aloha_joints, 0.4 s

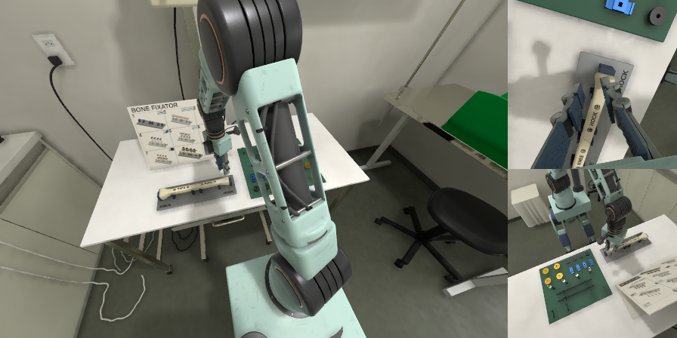R joints -19 28 -5 106 4 47 72, 485 122 868, -1 0 -100, -87 -49 1, 28. Torso joints 289. Base. Camera -6 115 1421, 62 -16 -76, -26 -97 0
[-0.336, 0.490, -0.096, 1.850, 0.068, 0.817, 1.261, 0.20, 0.289, 0.000, 0.000, 0.000]

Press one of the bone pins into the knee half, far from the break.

[-0.206, 0.484, -0.046, 1.832, 0.030, 0.841, 0.923, 0.20, 0.289, 0.000, 0.000, 0.000]
